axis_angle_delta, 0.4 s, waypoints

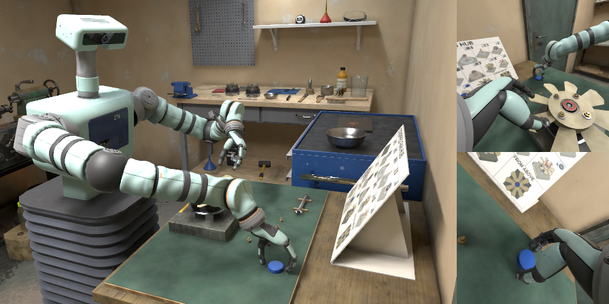R 681 -157 28, 0 0 -100, 100 -1 0, 50, tips 13 8 104, 20 71 105, 5 71 105. L 466 80 175, -26 -59 -76, -92 40 0, 31, tips 13 -9 105, 13 -69 105, 5 -36 63. Base. Camera 885 -912 583, -37 87 -32, 93 37 -4

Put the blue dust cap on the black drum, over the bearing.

right position: 0.0 0.0 -0.1; rotation: 0.18 0.60 0.78 0.2; gripper: 4.3; thumb: 0.0 0.5 0.0; index: 0.0 -0.4 0.0; middle: 0.0 -0.3 0.0
left position: 0.0 0.0 0.0; thumb: 0.0 0.1 0.0; index: 0.0 0.0 0.0; middle: 0.0 0.0 0.0
base: 0.0 0.0 0.0
